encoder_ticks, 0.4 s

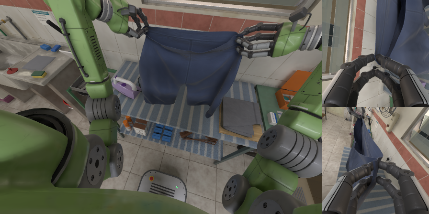R joints 20 18 94 19 118 -128 58, 593 -137 1398, 36 86 -37, 88 -18 43, 0, tips 18 -4 148, 18 12 147, -18 7 148, -18 -9 148. L joints 22 14 82 66 97 -143 60, 581 233 1410, 76 -35 -55, -60 -6 -80, 0, tips 19 7 147, 18 -7 148, -18 -4 147, -18 5 147. Torso joints 794. Base. Camera 104 19 1628, 53 15 -83, 27 -96 0
2278,2258,3122,2261,3387,586,2711,0,18,-4,148,18,12,147,-18,7,148,-18,-9,148,2300,2202,2986,2802,3150,425,2731,0,19,7,147,18,-7,148,-18,-4,147,-18,5,147,794,0,0,2048

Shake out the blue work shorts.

2276,2268,3112,2258,3382,589,2707,0,18,29,125,18,-33,116,-18,-38,113,-18,36,114,2298,2209,2976,2800,3143,430,2725,0,18,-27,125,18,39,112,-18,39,113,-18,-38,113,794,-112,0,2047
